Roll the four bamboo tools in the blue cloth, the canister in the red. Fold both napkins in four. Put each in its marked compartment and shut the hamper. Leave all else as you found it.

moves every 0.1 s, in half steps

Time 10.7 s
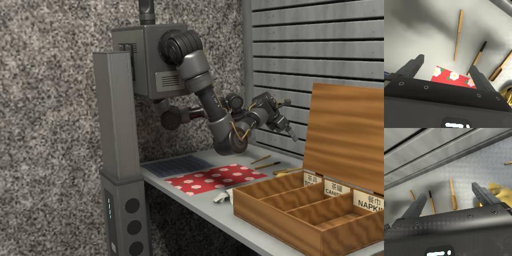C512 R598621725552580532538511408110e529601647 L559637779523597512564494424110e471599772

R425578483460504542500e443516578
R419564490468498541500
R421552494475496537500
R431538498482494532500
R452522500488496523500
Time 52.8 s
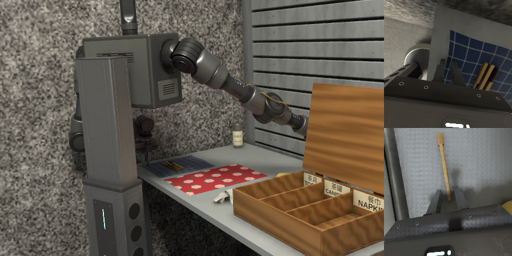C512 R646660679524585453411500454030e569577677 L435658778493599512588500547016e366613747

R499500498
hold
hold
hold
hold
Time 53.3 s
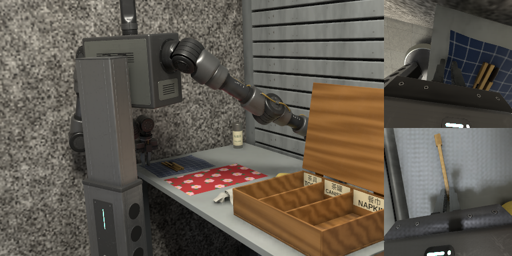C512 R646660678525585453411500454008e569578676 L435658778493599512588500547016e366613747

hold
hold
hold
R500496500e503490503 L500494500
R500482500e503478503 L500482500e500484500
R500464500e502466499 L500466500e500466500
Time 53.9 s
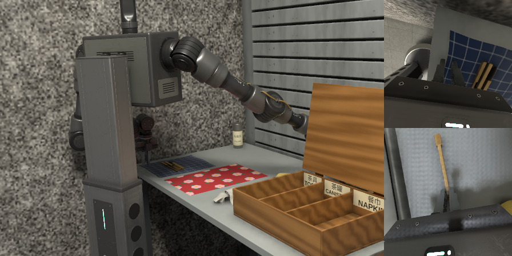C512 R647658679525585453411500454008e570576677 L435655778493599512588500547016e366612748

R498450501e498462490 L500452500e501456502
R497444499e497462484 L500444500e502454504
R499446498e499460487 L500446500e501456502
R501454497e501456497 L500454500e500456500
R500464500e502452510 L500466500e499458498
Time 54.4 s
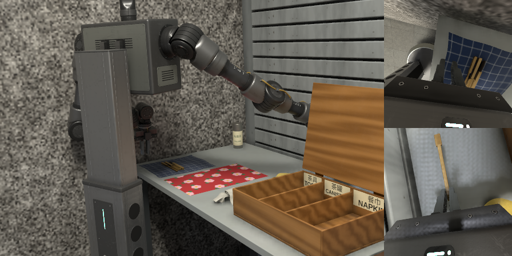C512 R646645678525585453411500454008e569566674 L436642778493599512588500547016e366600748

R498478501e503456521 L498480501e498466496
R498492501e502476514 Le498484496
hold
hold
L502498499
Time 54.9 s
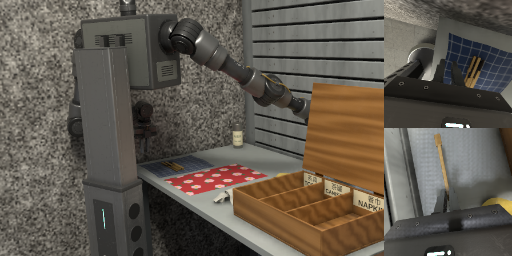C512 R646643679525585453411500454008e570560677 L435641778493599512588500547016e366596747

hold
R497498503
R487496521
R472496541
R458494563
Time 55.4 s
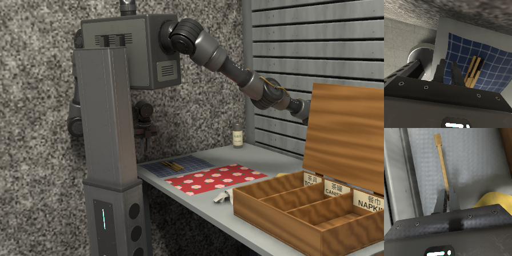C512 R643642684525585453411500454008e568563675 L435641778493599512588500547016e366596748

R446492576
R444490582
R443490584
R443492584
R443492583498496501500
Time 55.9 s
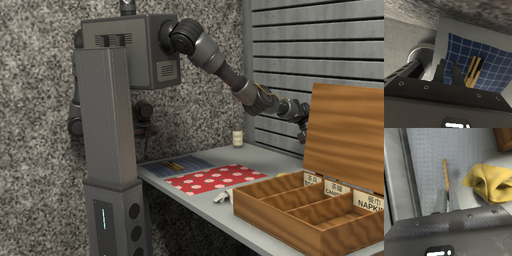C512 R628640706525585453411500453008e560570680 L435641778493599512588500547016e366596748

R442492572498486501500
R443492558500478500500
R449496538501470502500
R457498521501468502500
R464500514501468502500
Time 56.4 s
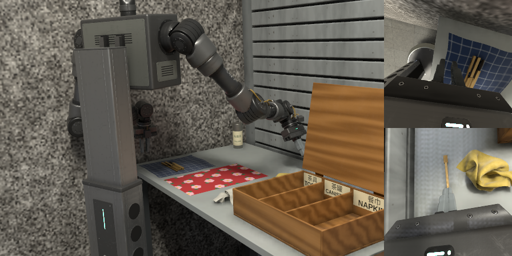C512 R615639717535585460425500434000e553577677 L435641778493599512588500547016e366596748

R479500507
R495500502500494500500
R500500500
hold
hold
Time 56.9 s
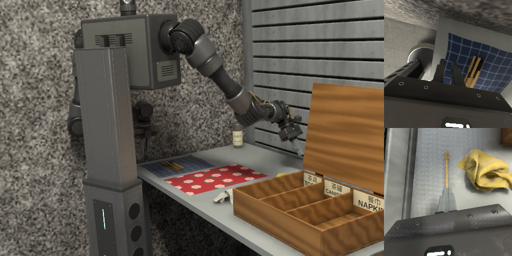C512 R613639718537585462429500430000e552579674 L435641778493599512588500547016e366596748

R503504497503502503528
R506510495506504504500
R509516491510506507500
R513518490510508509500
R512518488511508510500
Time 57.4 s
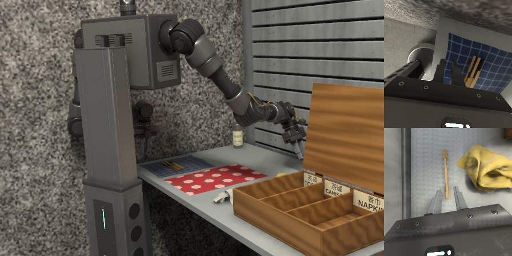C512 R615642716531589466426501433028e551580675 L435641778493599512588500547016e366596748

R512518488513508510500
R512520488513508510500
R514520487513508510500
R515518489513508510500
R513518490511508510500
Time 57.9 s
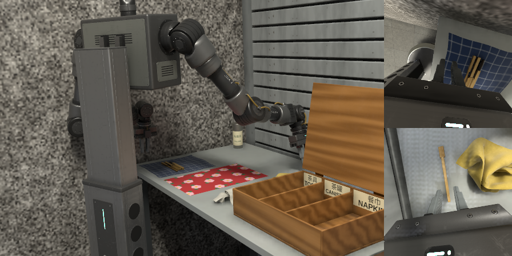C512 R619647713520595475421501439028e551579676 L435641778493599512588500547016e366596748

R513520490511508510500
R513522490512508508500
R514530487510506507500
R514538487507504506500
R511540491
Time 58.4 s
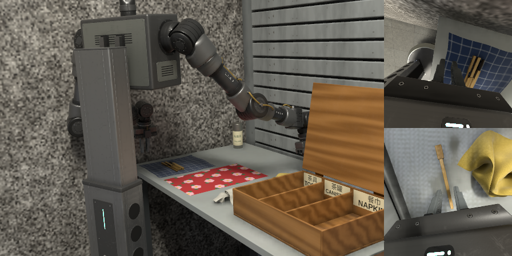C512 R622655710511598483417500444028e554576680 L435641778493599512588500547016e366596748

R506538495
R503530497
R502520499
R500510500
R500502500
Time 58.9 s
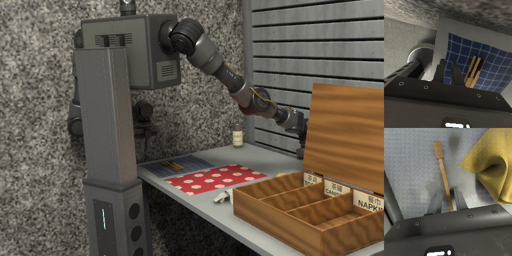C512 R623661709511598483417500444028e557571684 L435641778493599512588500547016e366596748

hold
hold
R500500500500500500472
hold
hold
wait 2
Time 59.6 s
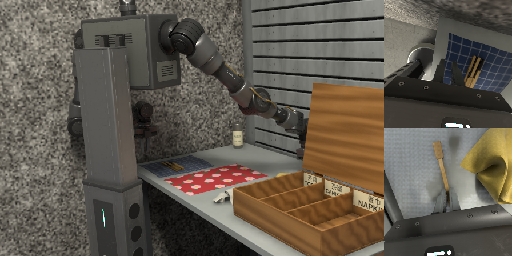C512 R623661709512598483417500444008e557572684 L435641778493599512588500547016e366596748

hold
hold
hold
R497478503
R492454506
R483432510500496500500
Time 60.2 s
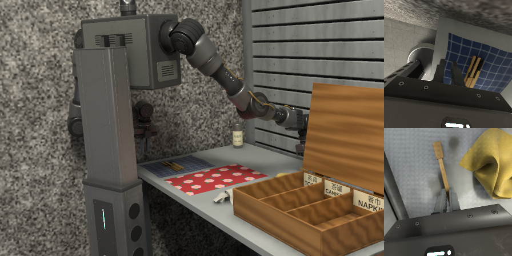C512 R622655710512598483417500444008e555575681 L436641778493599512588500547016e366596748

R474426516500488500500
R465444524500480500500
R460472529498472501500
R459492531498466501500
R462496532500466500500
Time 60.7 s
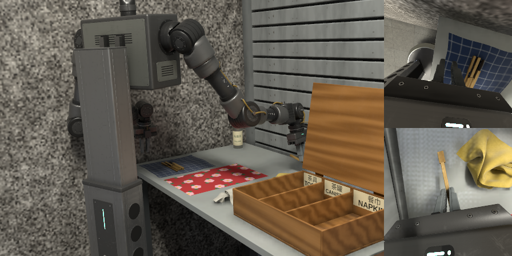C512 R614645717515598485430500429008e546583676 L435641778493599512588500547016e366596748

R461496530501466502500
R459494531501466502500
R459494531500466500500
R460496533500466500500
R460498533500466500500
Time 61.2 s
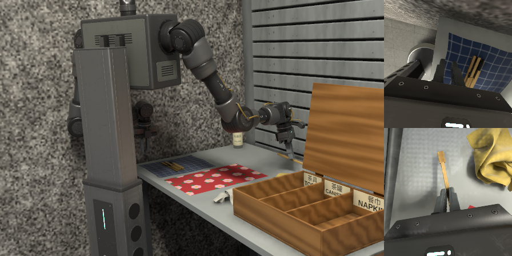C512 R603644726519598491458500409008e539587675 L435641778493599512588500547016e366596748

R462496532500466500500
R459496531500466500500
R458496528501466502500
R454498525500466500500
R453500523500466500500
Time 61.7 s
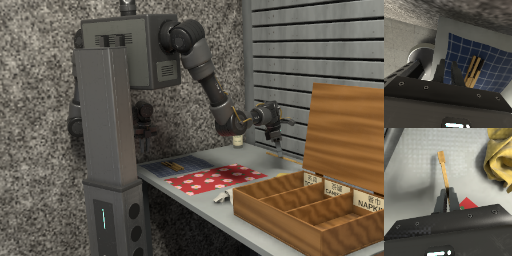C512 R592643733521598497487500401008e533590676 L435641778493599512588500547016e366596748

R452502519500466500500
R454500519500466500500e478510499
R451502518500468500500e477508502
R451502518501468502500
R451502518501466502500
